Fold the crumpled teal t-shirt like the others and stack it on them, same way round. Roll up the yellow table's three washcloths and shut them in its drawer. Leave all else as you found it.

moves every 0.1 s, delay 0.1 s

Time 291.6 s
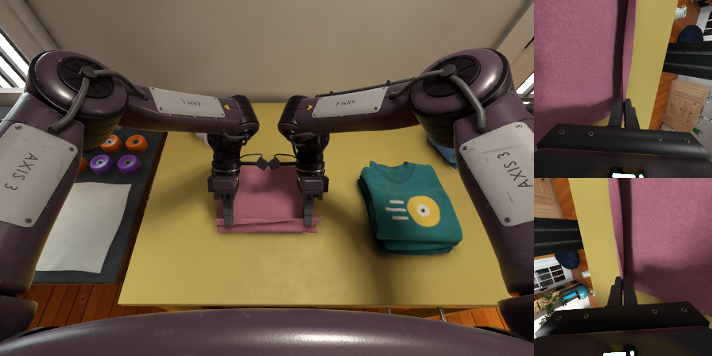C557 R527654312500577437500563577003e564552306 L477654312500577436500436423004e441552306 E500556

R501487504503500500500 L499487504503500500500
R501488504502500500500 L499488505502500500500
R501488505502500499500 L500488504502500500500
R501488504503500499500 L499488504503500500500
R501489503503500500500 L499489503503500500500
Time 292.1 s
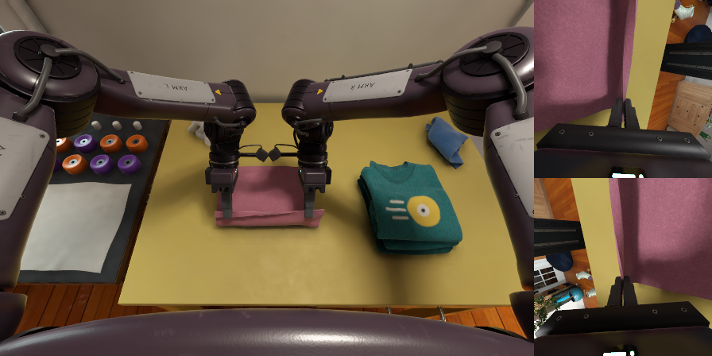C557 R527648315500580440500560580003e566548306 L477648314500580440500440420004e438549306 E500556

R501492502 L499492501
hold
hold
hold
R501503500498500500500 L499503500498500500500e514500501
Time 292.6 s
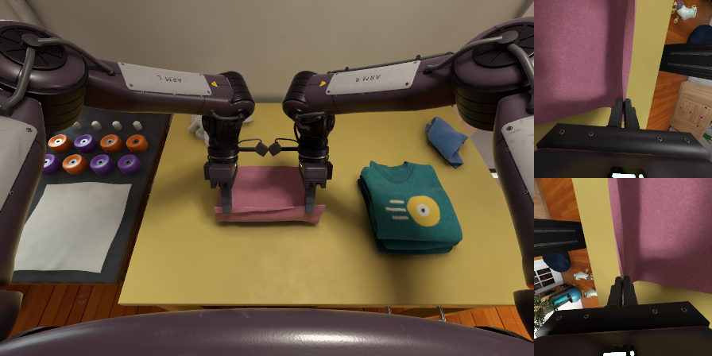C557 R527645316500582442500558582003e567545306 L477645316500582442500442418004e437546306 E500556

R500507501496500501500 L499507502497500500500e520502502
R500508501496501501500 L500508503496499499500e519506503
R500508502496501501500e480508501 L500507503496499499500
R500508501496501501500e478506501 L499507502496499499500
R500508501496501501500e479508500 L499507501496499499500
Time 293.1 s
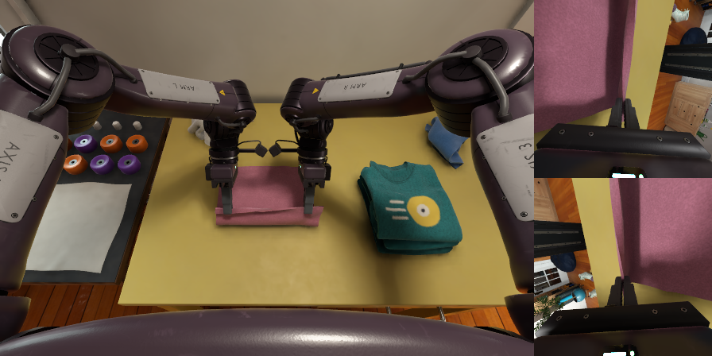C557 R527649317498578437500563578003e561549306 L477649317502578437500437422004e444548306 E500556

R500508499497501501500e485511500 L500508499497499499500
R500508497497501502500 L500509496497499498500
R500508496497501502500 L500508496497499498500
R500509494497501502500 L500509495497499498500
R500507494498501501500 L500507494498499499500
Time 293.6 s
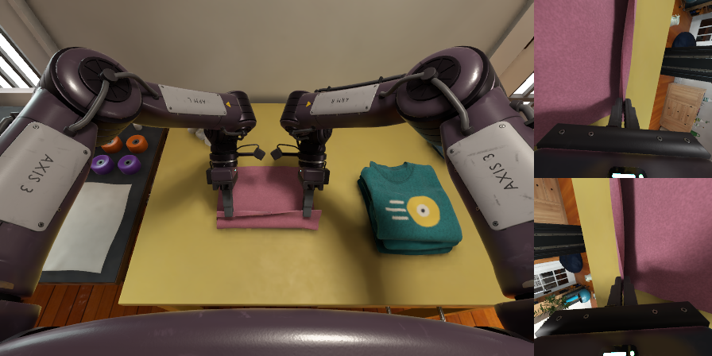C557 R527655317494573432500568573003e556555307 L477655317505573432500432427004e449555306 E500556

R500506494 L500505493
R500505493 L500505493
R500504492 L500504493
L500502495
R500500497
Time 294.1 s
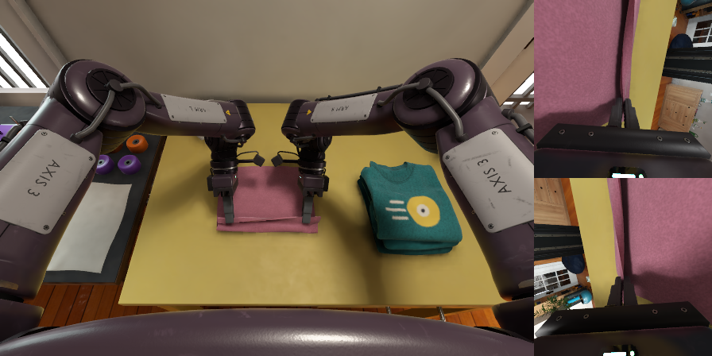C557 R527658314493572431500569572003e557557307 L478658314506572431500431428004e448557306 E500556

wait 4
R501499498
hold
hold
hold
R501499497499500500510 L499499496499500500510
R501498496499500500511 L499498495
R500498496 L500498495500499499500
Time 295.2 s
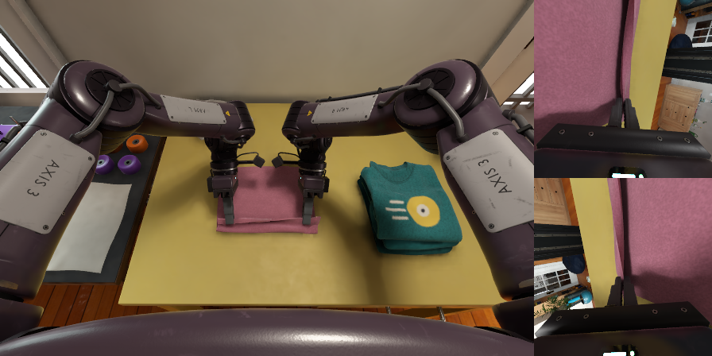C557 R527658314493572430500570572003e557557307 L478658314506572431500430428004e448557306 E500556

hold
hold
R500499499 L500499499
R500498502501500500500 L500498502501500500500
R500498505503501501500 L500498505502500500500
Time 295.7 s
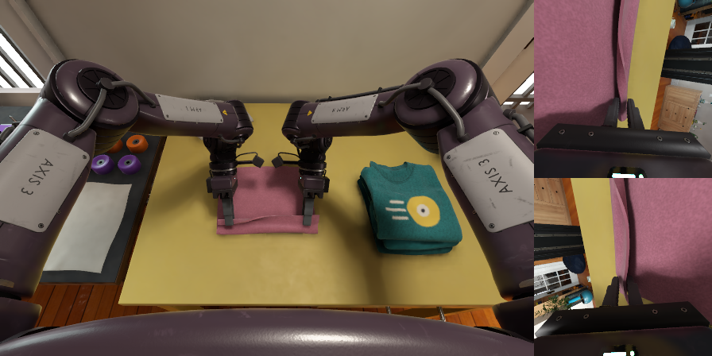C557 R527658314493572430500570572014e557557307 L478658314508572431500431428014e446557306 E500556

R500498506503501501500 L499498506503500500500
R501498506503500501500 L500498506503499499500
R500498506503500500500 L500498506503499499500
R500498506504501500500 L500498506504499499500
R499496504507501501500 L500495504507499499500
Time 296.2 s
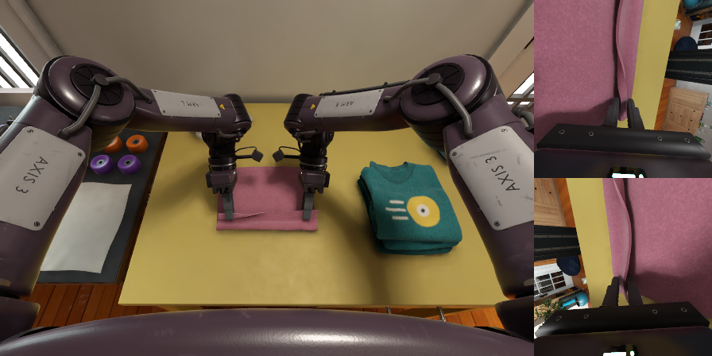C557 R527657318492575435500566576014e558556307 L478657318509575435500435424014e445556306 E500556

R499492502510501502500 L500492502510499499500
R499490501511501502500 L501490501511499498500
R499490501511501502500 L502490501511499498500
R499493501507501501500 L502494501
hold
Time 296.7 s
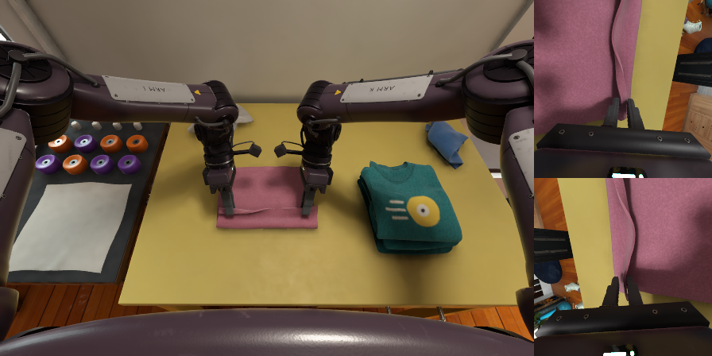C557 R526653320488586450500550586014e575550305 L478653320512586450500449414014e430550305 E500556

R500500500 L500500500500500500500
hold
hold
hold
R500500499500500500495 L500500498501500500493
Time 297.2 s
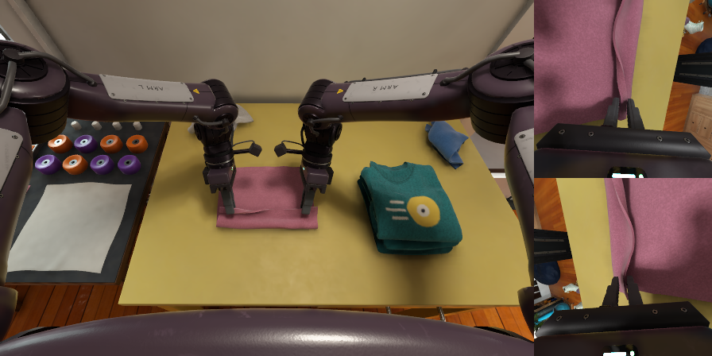C557 R526653320488586450500550586014e574550305 L478653320512586450500449414014e430550305 E500556

R500501499500500500486 L500501499501500500493
L500501499500500500493
R500501499
R500500499501500501500 L500500499500500500495
hold
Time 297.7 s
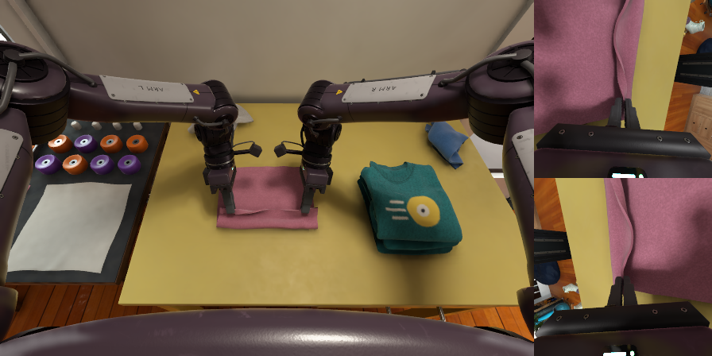C557 R526654320488586450499550587002e575550305 L478654320512586450500450413005e430551305 E500556

hold
R499500498499500499500
R499501496496500499500 L499501496497500500490
R500503493493500500500 L499503493493500500500
R501504492491500500500 L499504492491501501500
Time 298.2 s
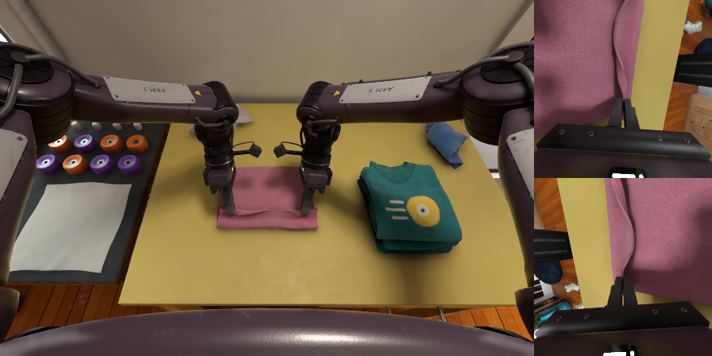C557 R526654319488583446500555584002e572552306 L478655319512583446500446416004e432552305 E500556

R501504492491500499500 L500504492491501501500
R501504491491499499500 L500504491491500501500
R501504491492499499500 L499503491491500500500
R499502491 L499503491496500500500
R500501490500500500500 L500502490501500500500
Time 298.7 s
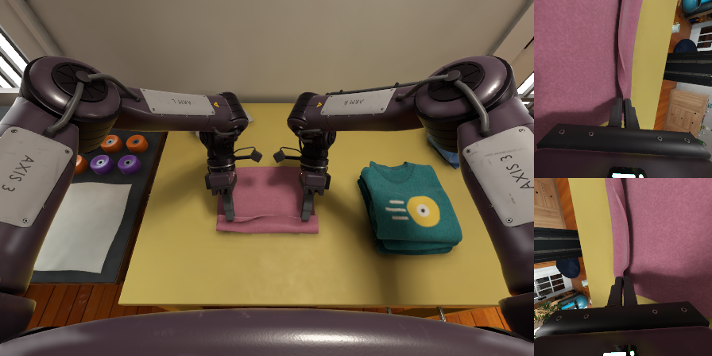C557 R526657316490575434500566575002e563556306 L478657316511575434500434425004e441556306 E500556

R501501490503500500500 L500501490503500500500
R500501491503500500500 L500500491503500500500
R500501491503500500500 L500501491503500500500
R500502491504500500500 L499501492504500500500
R500501492507500500500 L499500492507500500500
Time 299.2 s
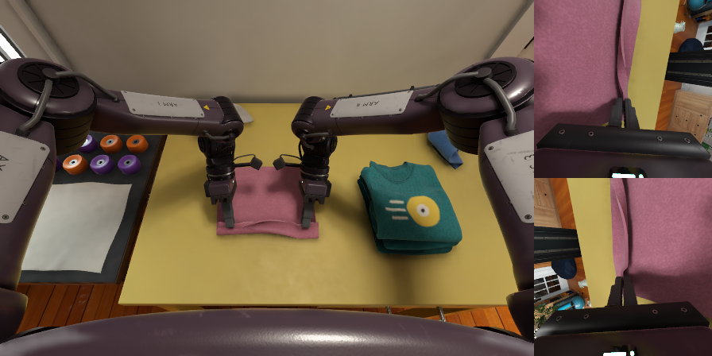C557 R526658311490579439500561579002e571556305 L478658311511579439500439421004e432556305 E500556

R501499493511500500500 L500499493511500500500
R500498494514500500500 L500499493513500500500
R500498494514500500500 L500499494514500500500
R500499495514500500500 L500499495514500500500
R500499495513500500500 L501499496513500500500
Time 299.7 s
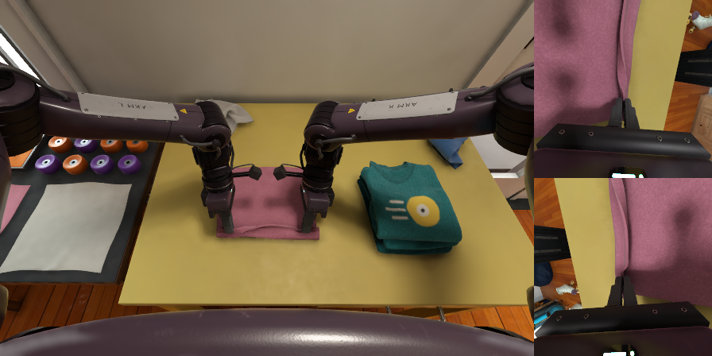C557 R526658309490590457500543590002e583553303 L478658308511590457500457410004e420553302 E500556

R499499497508500501500 L501499497508500500500
R500499499 L500499498
R500500499500500500500
hold
R500499499
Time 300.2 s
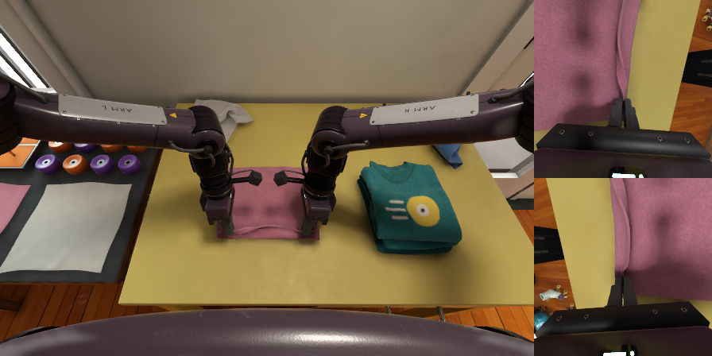C557 R526658308489593466500534594002e588552300 L478658308511593466500466406004e416552300 E500556

hold
hold
R500499500
hold
hold
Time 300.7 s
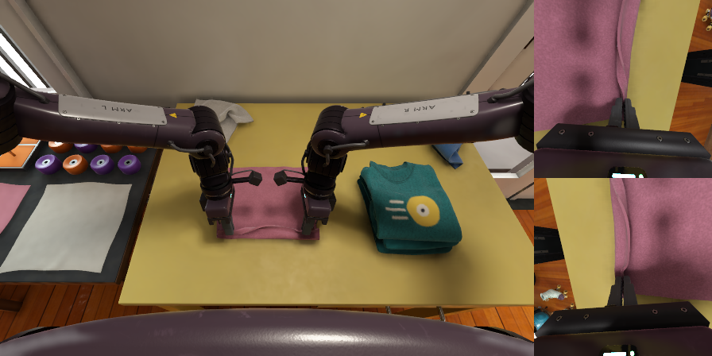C557 R526658308489593466500534594002e588552301 L478658308511593466500466406004e416552300 E500556

hold
R500499499501500500510 L500499499502500500510
R500500498502500500523 L500499499502500500522
R500500498503501500500 L500500500502500500500
R500500499503501500500 L500500500503500500500
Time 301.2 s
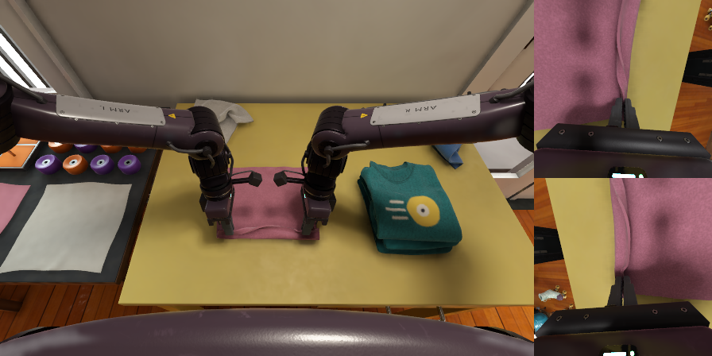C557 R526658308489594468500532595006e589551300 L478658308511594468500468405004e415552300 E500556

R500499499503500500500e500496500 L500499499504500500500
R500499500504500500500 L500499499504500500500e499495500
R500499499504500500500 L500499499503500500500
R500500500503500500500 L500500500503500500500
R501501502504500500500 L500501502504500500500
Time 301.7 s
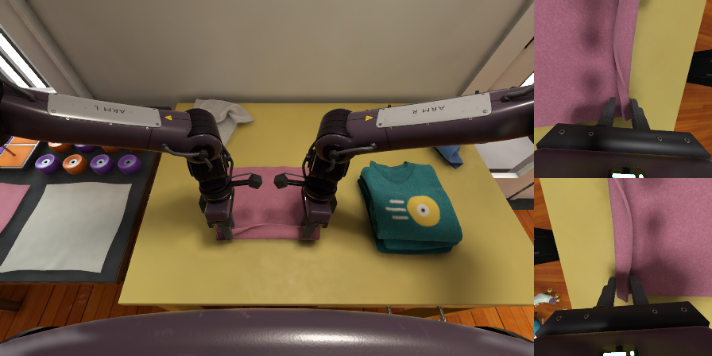C557 R526657308489596474500526597025e590550300 L478658308511596474500474403026e414550300 E500556

R500500505505500500500 L500500505506500500500
R500500507506500500500 L500500507506500500500
R500501507506500500500 L500500507506500500500
R500501506506500500500 L500501507506500500500
R500501506507500500500 L500501507507500500500
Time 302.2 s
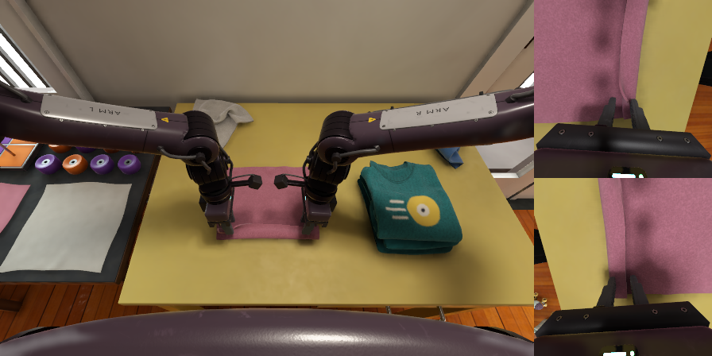C557 R526658312489598484500516599025e592549299 L478658312510598485500485401026e413550299 E500556

R500501507507500500500 L500501506507500500500
R500501506507500500500 L500501506507500500500
R500501504506500500500 L500501505506500500500
R500502503505500500500 L500502503505500500500
R500502503505500500500 L500502502505500500500
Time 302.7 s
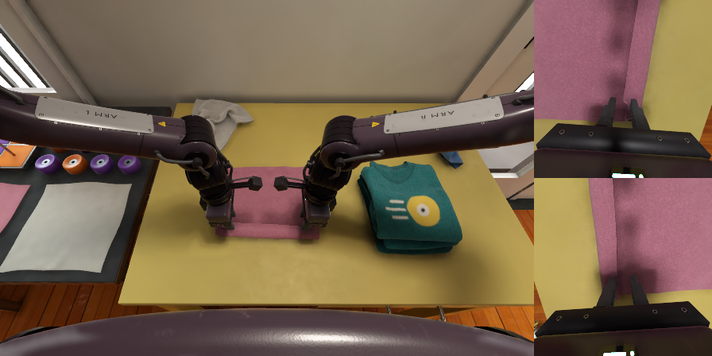C557 R526659315489599495500505600025e593549298 L478659315510599496500496400026e412550299 E500556

R500502502504500500500 L499502502504500500500
hold
R500500500501500500500 L500500500501500500500
hold
hold
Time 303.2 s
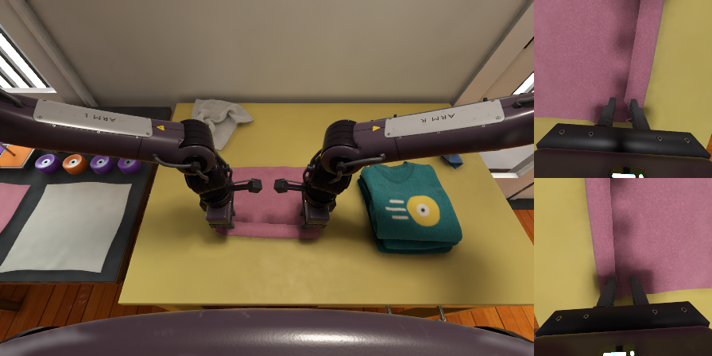C557 R526660316489599500500500600025e593550298 L478660316510599500500500400026e411550298 E500556

L500500499
hold
hold
R500500499
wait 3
R500497499 L500497499
R500493498 L501494498500500499500
R499491498500500501500 L501492498
R499492497501500501510 L501492497500500498510
R498494494502500501500 L502494494502500498500
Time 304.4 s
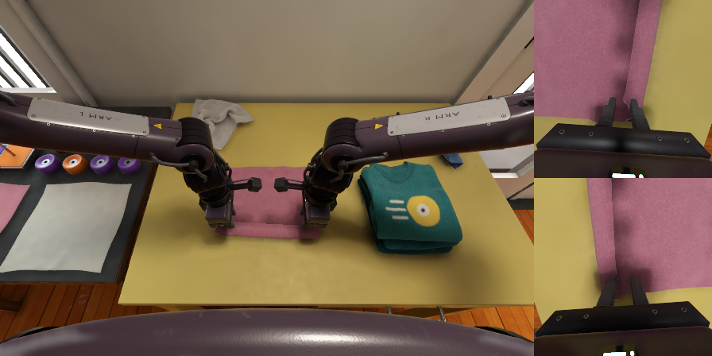C557 R526657316488599500500500600025e595548297 L479657316512599500500500400026e409549297 E500556

R496495491503500502519 L504495491504500498519
R495495491504500503500 L505496490504500498500
R495496491504500503523 L505496490503500498526
R495496490504499502500 L505496490503500498500e497498498
R496496491503500502500e502498499 L504497491504500498500e496498497
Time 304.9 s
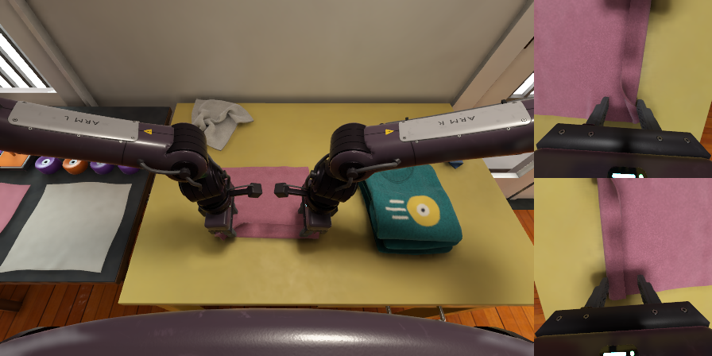C557 R524655312485599506500494600054e597548296 L480655312515599505500505400054e407549296 E500556

R497497494502500501500 L502498494e498500499
R499499497
hold
hold
L500499499
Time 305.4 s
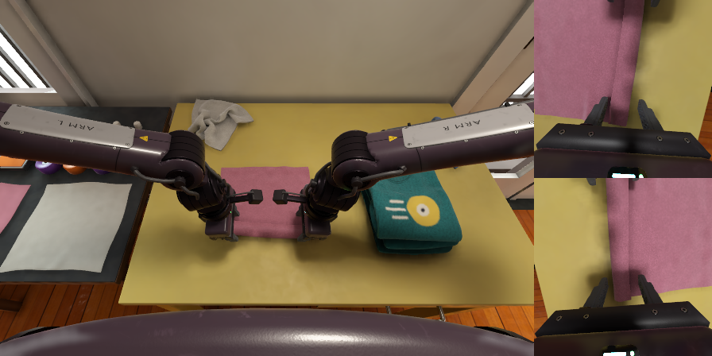C557 R523654310483598509500491600054e598548295 L482655310517598509500509400054e406548296 E500556

hold
L500499500
hold
hold
hold
